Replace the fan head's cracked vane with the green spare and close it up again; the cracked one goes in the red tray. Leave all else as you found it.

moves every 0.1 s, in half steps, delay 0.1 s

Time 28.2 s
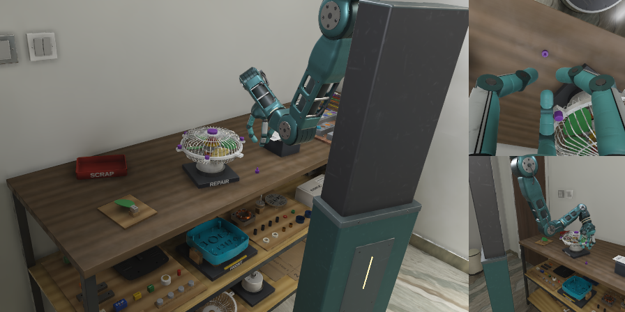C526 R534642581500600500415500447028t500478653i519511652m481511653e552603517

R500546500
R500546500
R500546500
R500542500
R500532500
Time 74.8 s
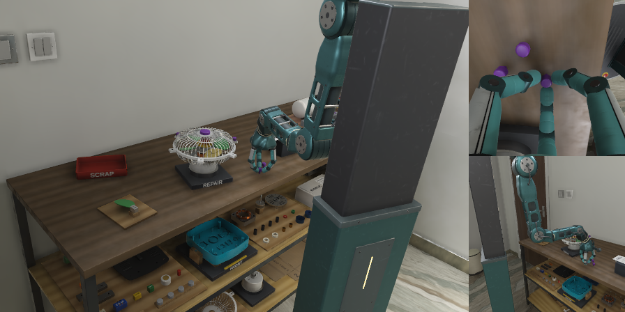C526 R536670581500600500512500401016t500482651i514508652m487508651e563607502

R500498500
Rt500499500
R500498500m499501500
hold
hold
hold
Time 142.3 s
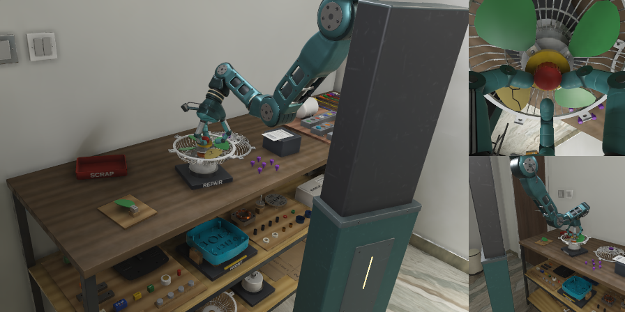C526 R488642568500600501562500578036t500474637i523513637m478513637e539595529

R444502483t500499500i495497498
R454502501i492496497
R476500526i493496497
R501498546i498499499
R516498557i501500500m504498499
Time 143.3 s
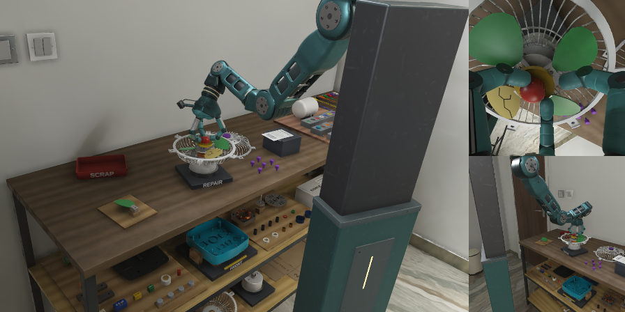C526 R484642572499600500562500579036t500469638i522513636m479512636e536592533

R492498467t500505499
R463502476t500501500
R445504485i493496497
R452504502t500499500i491495497
R475500523i493496498
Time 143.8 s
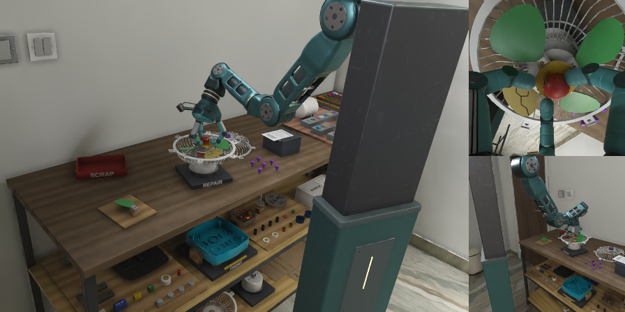C526 R483642566500600500562500578037t500475637i526515638m478513637e536594529

R501496543i499499500
R516498557m504498499
R527500543i502501501m507496497
R535502511m507496497
R537504476m502499499
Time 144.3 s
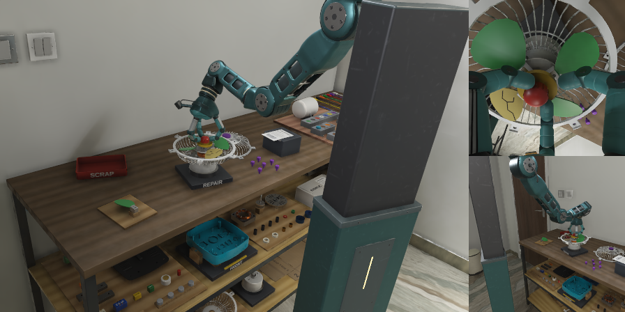C526 R483642574499600500562500579035t500474637i521512636m477514637e534589535

R543504455
R527502455t500506498
R492498467t500505499
R460502477t500501499
R443504484t500499500i493496497
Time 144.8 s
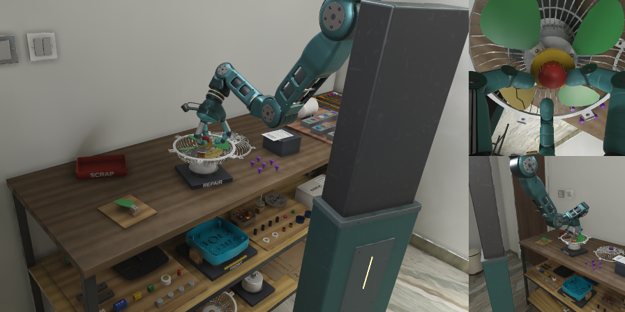C526 R488641567500600501562500578037t500475636i528516639m479512636e538595529

R453504501i492495496m499500500
R474500525i493496496
R501496546i498499499
R517496558i501500500
R527500543i502501501m507496498
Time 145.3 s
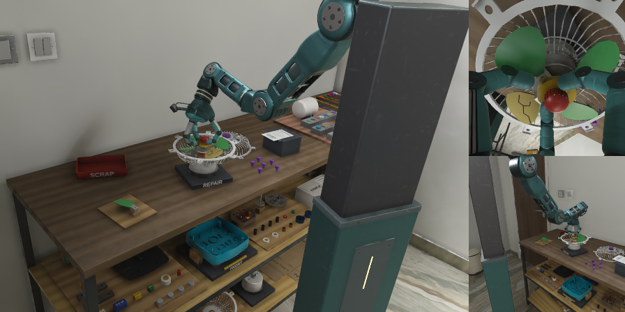C526 R480642568501600500562499579037t500474636i520512635m472516638e533590533

R535502511i502501501m507496498
R537502476m502499499
R542504456t500505499
R525502468t500507498m499501500
R492500494
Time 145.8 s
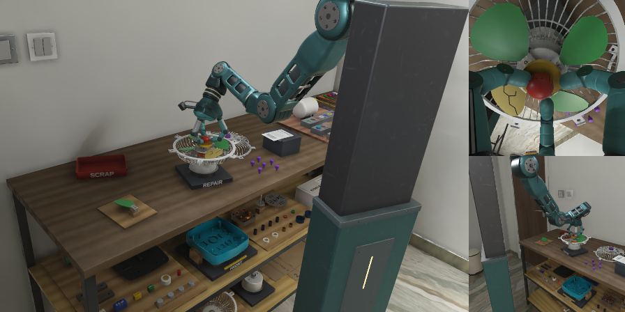C526 R487642570500600500562500579036t500472637i522513636m479512636e538593531

R472502506t500501500
R473502504t500499501
R481500502
Rt500499500
hold
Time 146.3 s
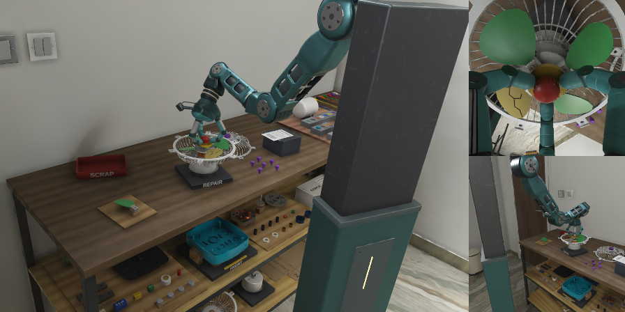C526 R483642569500600500562500579034t500475637i523513636m478513636e536592531

hold
hold
hold
hold
hold
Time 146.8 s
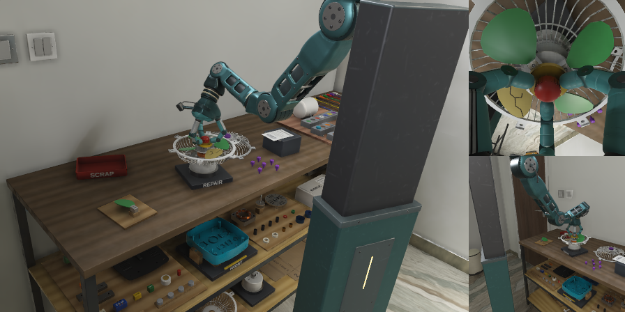C526 R484642569500600500562500579035t500474637i523513636m478513636e536592531

R494500521
R490500537
R507500526
R530500498
R540502473
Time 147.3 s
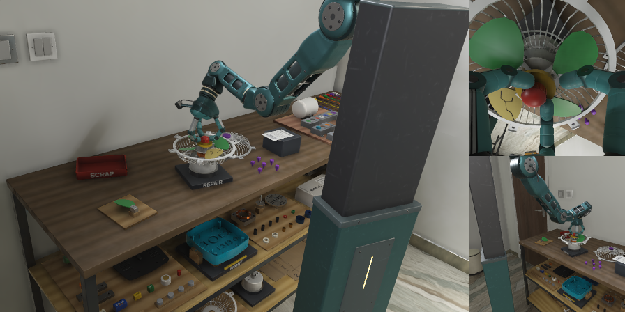C526 R483642574499600500562500579036t500473637i523513636m477513636e534589535

R541504458
R515502461t500506498
R482500469t500504498
R455500479498498499500t500501499
R444502487t500499500i494497498
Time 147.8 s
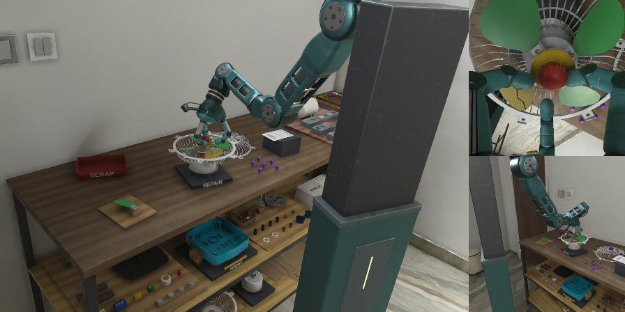C526 R488642567499600501562500578038t500475636i527516638m478513636e538595529

R457502505t500499501i492495498
R480498530
R507496548i499499500
R520498557i501501500m505497499
R528500537m508495497
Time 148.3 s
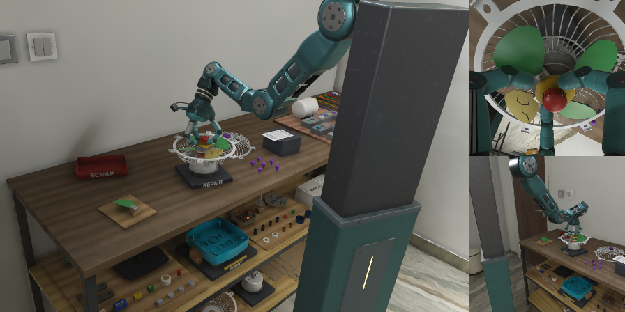C526 R480642569501600500562499579038t500474637i521512636m471517638e533590533

R535502502m507496498
R540502471m502499499
R541504454t500505498m499500500
R519502458t500506498
R486498470
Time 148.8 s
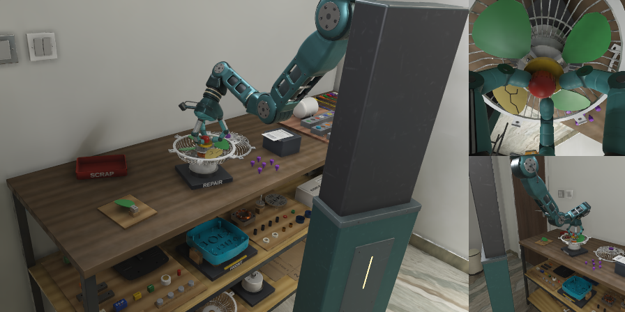C526 R487642569500600500562500579035t500472637i522513636m479512636e538594531

R457502478t500501500
R444504487t500499500i493496497
R457502505i492495497
R481498528i494497498
R505496547i499499500
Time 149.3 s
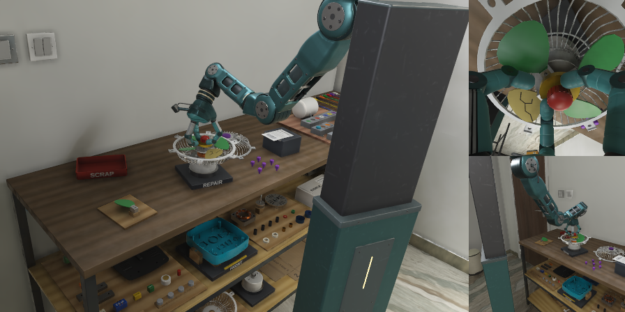C526 R480642566501600500561500579035t500475636i522513636m477513637e534592531

R518496556i501501501
R528500537m508496498
R535504502m506496498
R539504473t500502500m502499499
R541504454t500505499
